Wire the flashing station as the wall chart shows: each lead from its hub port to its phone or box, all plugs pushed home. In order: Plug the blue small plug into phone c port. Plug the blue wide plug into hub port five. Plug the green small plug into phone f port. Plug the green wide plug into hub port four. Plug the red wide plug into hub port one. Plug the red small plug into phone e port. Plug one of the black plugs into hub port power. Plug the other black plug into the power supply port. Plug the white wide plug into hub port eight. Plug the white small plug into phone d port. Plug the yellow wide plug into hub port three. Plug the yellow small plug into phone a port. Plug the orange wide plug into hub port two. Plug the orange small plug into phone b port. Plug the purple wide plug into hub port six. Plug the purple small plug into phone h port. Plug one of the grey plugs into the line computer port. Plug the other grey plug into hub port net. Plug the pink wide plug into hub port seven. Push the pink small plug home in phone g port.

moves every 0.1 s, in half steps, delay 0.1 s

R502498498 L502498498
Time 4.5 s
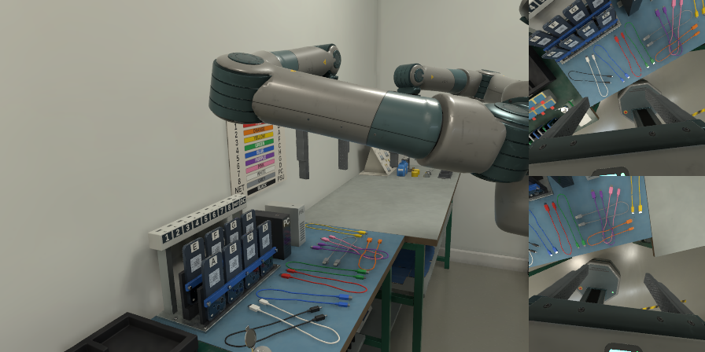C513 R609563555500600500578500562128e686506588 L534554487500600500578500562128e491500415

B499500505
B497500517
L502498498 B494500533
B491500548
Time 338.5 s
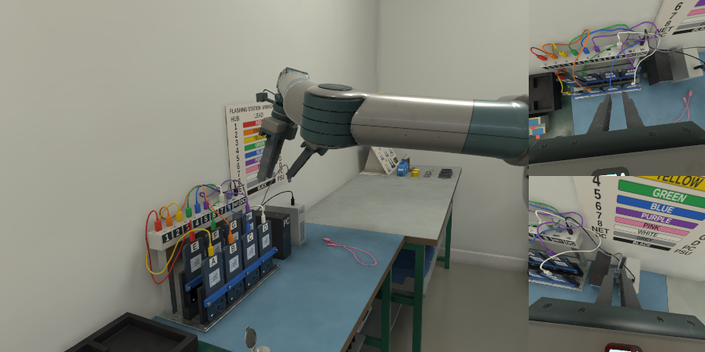C513 R515575579442576530545499589014e628533606 L497561513469594518549500587025e529513420

R464564441 L590496379486500474500
R477570469 L584496388486500476500
R486572490 L569496410489500479500
R492568501500500500500 L549496438490500485500
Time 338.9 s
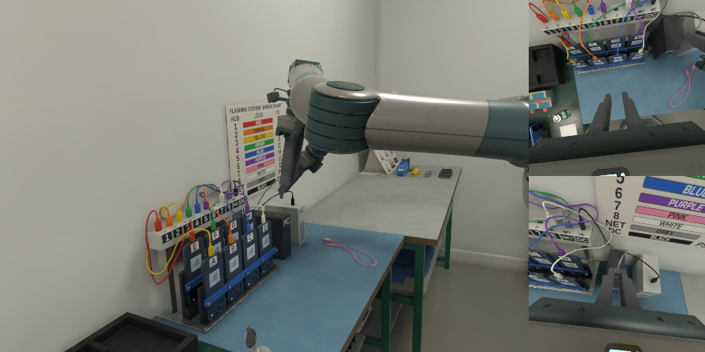C513 R509586569442575533549500587014e618539596 L512560492482598510549499587025e530513404

R494554503 L529498465
R499538504
R500520502
L504498499500500498500
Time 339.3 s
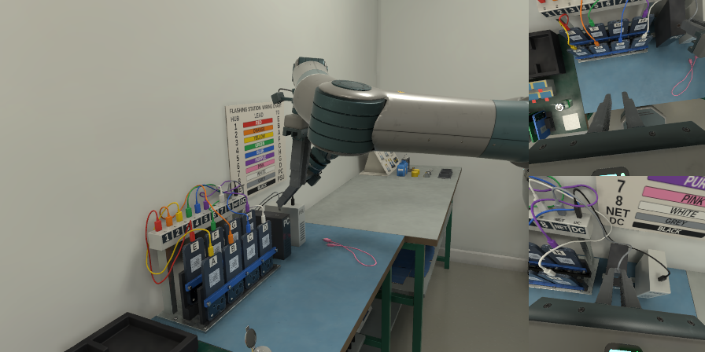C513 R507596569443575533549500587014e617545594 L517560486487599507549500587025e530513399

hold
hold
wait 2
R505498503 L504498501
R505498505 L505498503
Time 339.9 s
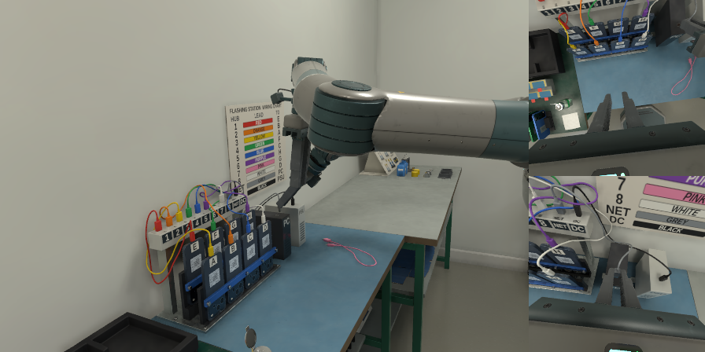C513 R507596569442575533549500587014e617545594 L517560486488599507549500587025e530513399

hold
L503498504
hold
hold
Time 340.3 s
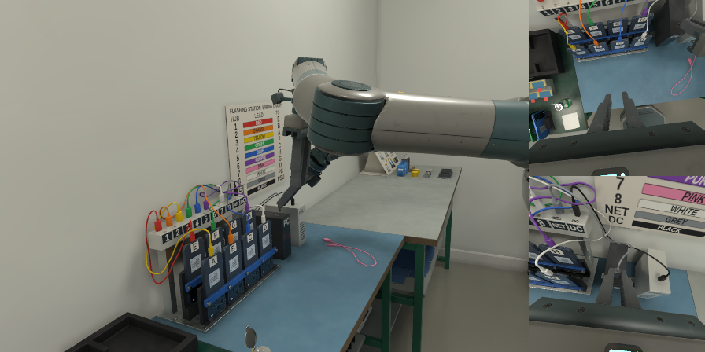C513 R508596570442575533549500587014e618545595 L517560487488599507549500587025e530513400

hold
R500504500
R496510501
R492514503
R489514506
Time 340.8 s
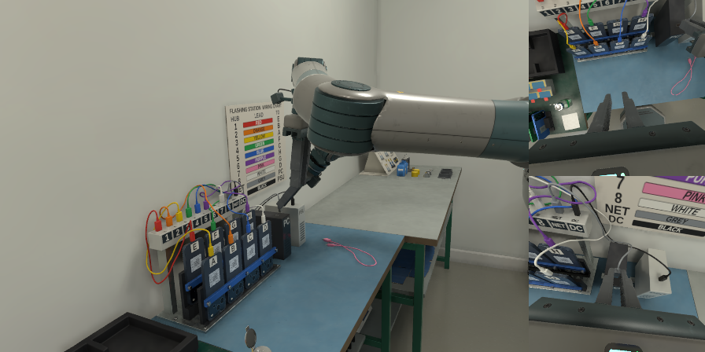C513 R507598570443575533549499587014e617546594 L517560487488599507549500587025e530513400

R491510505
R493506505500500502500
R495502505
R496502503
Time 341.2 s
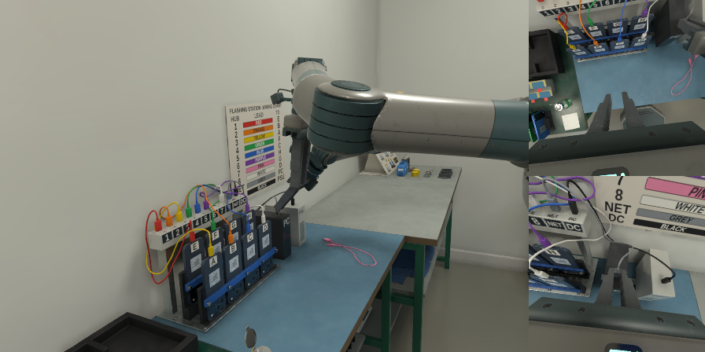C513 R505600571443575533549500587014e617546593 L517560487488599507549500587025e530513400

R500504502
R502506500
R504510499500500502500
R502514500
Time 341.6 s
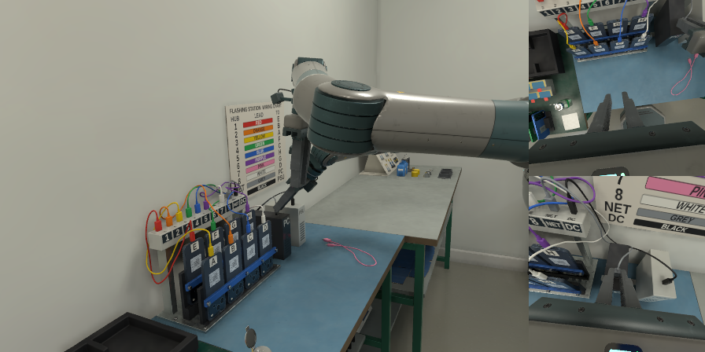C513 R504601571442574533549500587014e617547593 L517560487488599507549500587025e530513400

R504522499501500504500
R504528499503500506500
R504528499503500506500
R504530499503500504500
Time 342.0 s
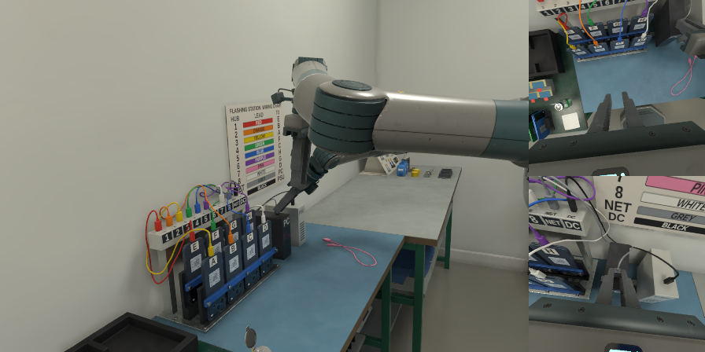C513 R505602571440572534549500587014e618549593 L517560487488599507549500587025e530513400

hold
hold
hold
R504514499
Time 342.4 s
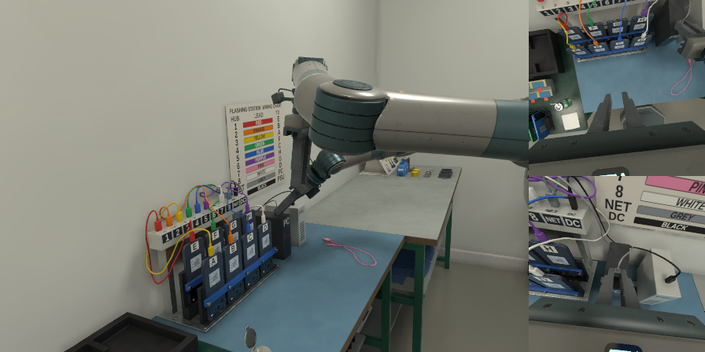C513 R505603571437569536549500587014e618551593 L517560487488599507549500587025e530513400

R504508499
R504502499
R504498499
R504496499
R504494499
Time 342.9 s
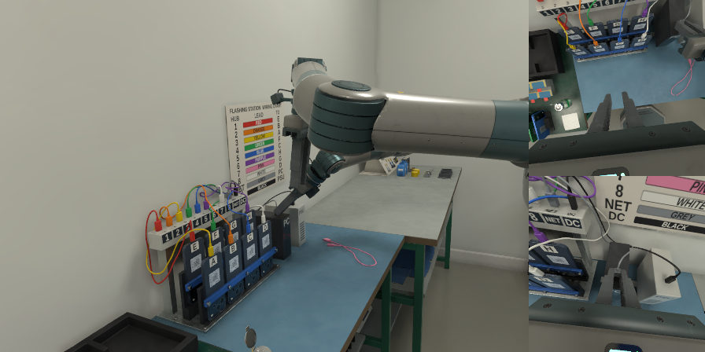C513 R505603571438570535549500587014e618550594 L517560487488599507549500587025e530513400

hold
hold
L501508492503502506521
R504496499500500500511 L495524481506504511500
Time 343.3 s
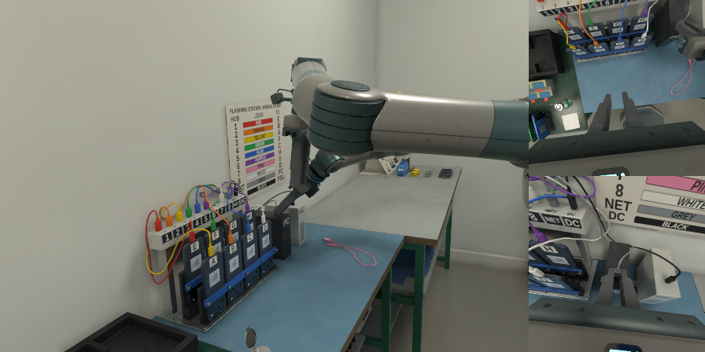C513 R505603571439571535549500587014e618550594 L517560487488599507549500587025e530513400

L486550462514506522500
L478570449519508531500
R506496497 L474584437522510537500
R511486494 L474582437524510537500
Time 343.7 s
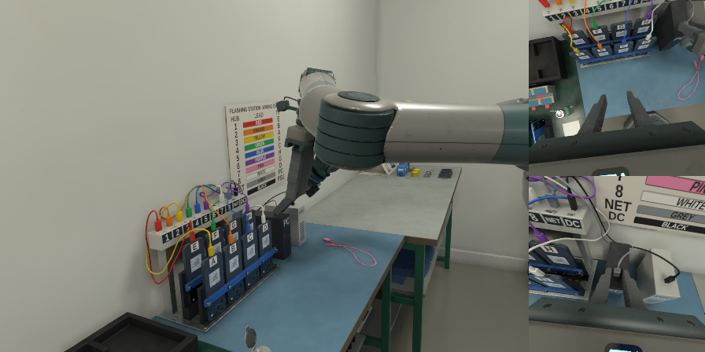C513 R505603571439571535549500587025e618550594 L513569480474595516552500585046e534521383

R522470488 L480566450519508529500
R532452485 L489544465514506522500
R538434482 L497522482508504513500
R542420483500502500504
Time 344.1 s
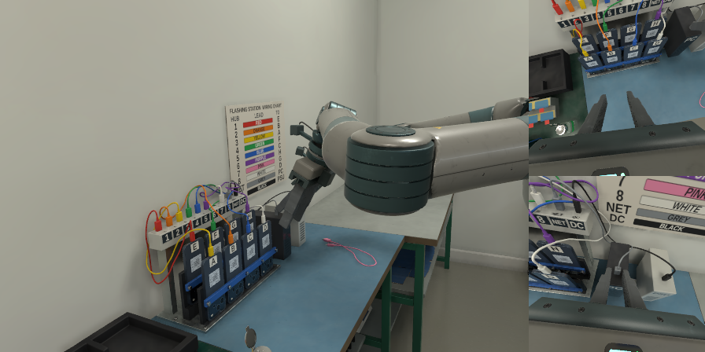C513 R509597569438571535549500587025e619546596 L510581472460587527556500583046e539529368

R544416485497510496500
R547424491495522491500 L502500500
R551450500488542486500e470474474
R554482512480562479500
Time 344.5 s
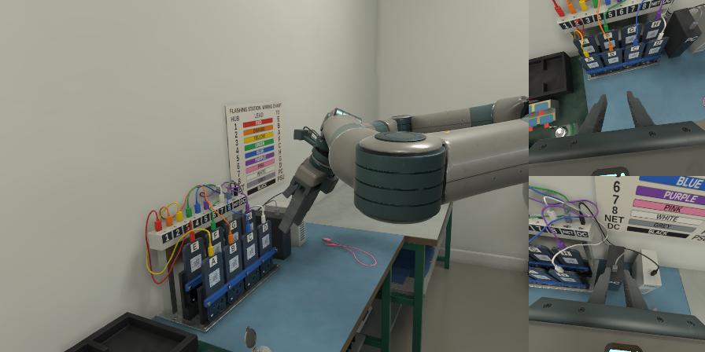C513 R516584566443573538556500583029e618539596 L510581471459587528557500582046e540529368

R554512522474580476500e454492451
R553528528468590475500e454480451
R553534528464594479500e464460463
R550532525461594484500e476458473 Le496494503
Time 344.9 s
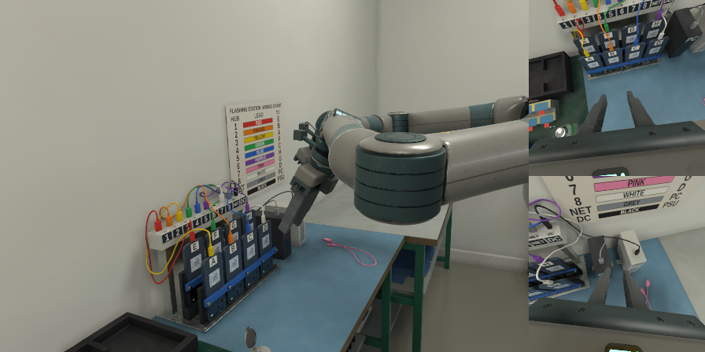C513 R523585570469584545584502555029e612537590 L509582471459587528557500582046e540529368

R548530523460594490500e490464489
R546528519457596497500e498488500
R542530520458596503500e515518516
R537530518459596508500
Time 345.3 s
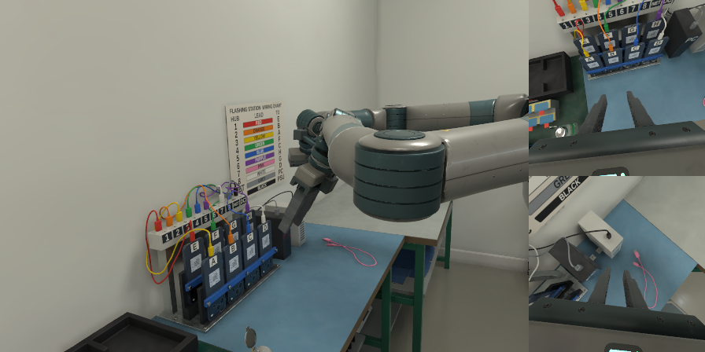C513 R532592574501596528600501492029e611532589 L510582471459587528557500582046e540529368

R533532519460594514500
R529530520463594520500
R528530522466594526500
R526528522470594531500
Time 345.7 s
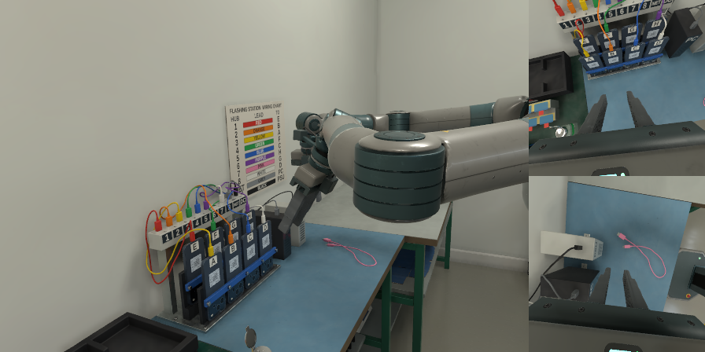C513 R537597577501600503579501439029e621541599 L510581471459587528557500582046e540529367

R522526527475594534500
R521526529480594538500
R519524533484594541500
R520524535490594542500
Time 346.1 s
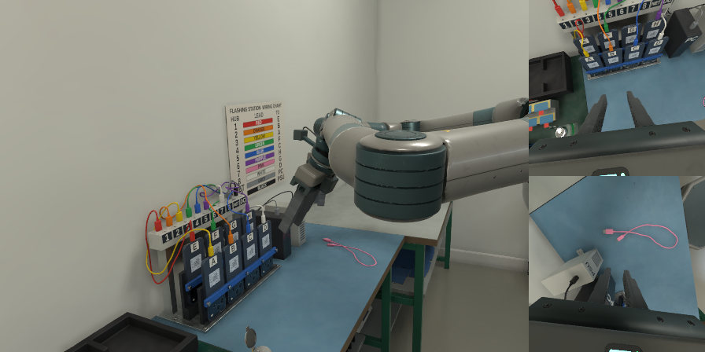C513 R540602581482598494540502408029e634548608 L510581471459587528557500582046e540529367

R522524537497594543500
R523524541503594542500
R525522543509594543500
R527522544514594540500
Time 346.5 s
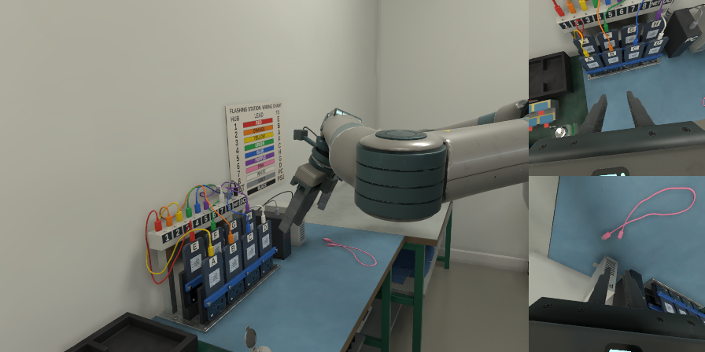C513 R544607589456589512476502403029e652561614 L510581471459587528557500582046e540529367

R529524544518592538500
R529532542521584533500
R523550533520566523500
R518570522515548516500e479540469
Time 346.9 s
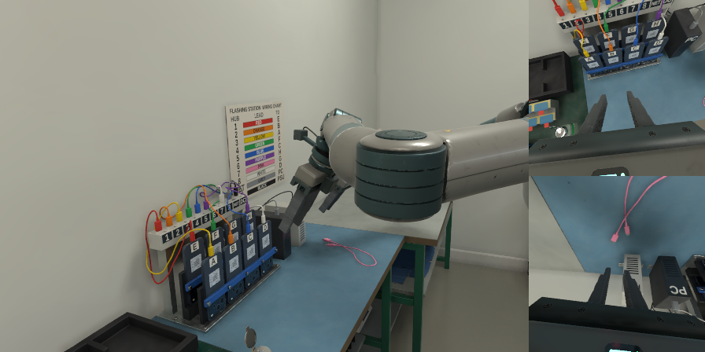C513 R548611596453578542434500425029e653569611 L510581471459587528557500582046e540529368

R510588513e481512483
R507592505505512503500e488506490
R504578501e492512489
R504556499e496518488
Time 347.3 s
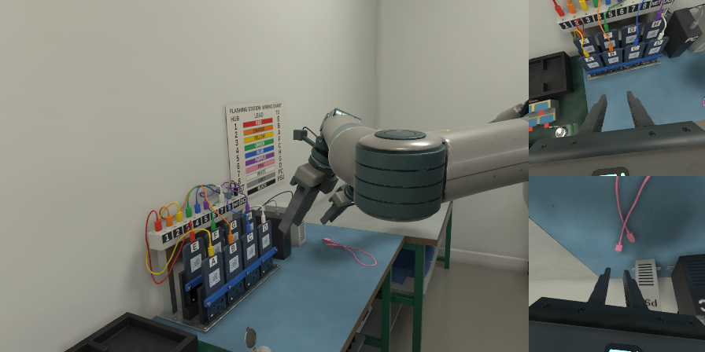C513 R550627599458571556420500440029e650575606 L510581471459587528557500582046e540529368

R502530498e499512492
R502512500
hold
hold
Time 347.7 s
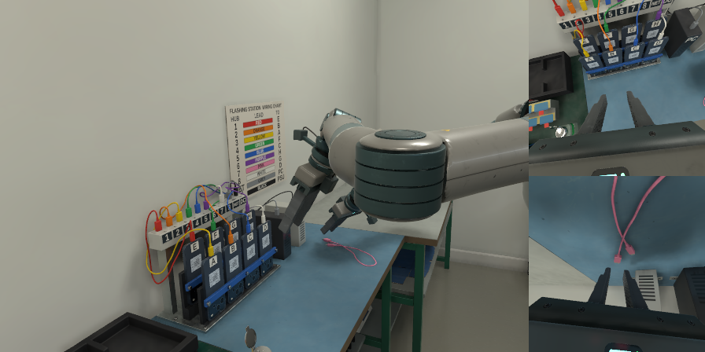C513 R550633599458571556420500441029e650576606 L510581471459587528557500582046e540529368

hold
R502506500
R504514499
R504524501502502500500e493502497
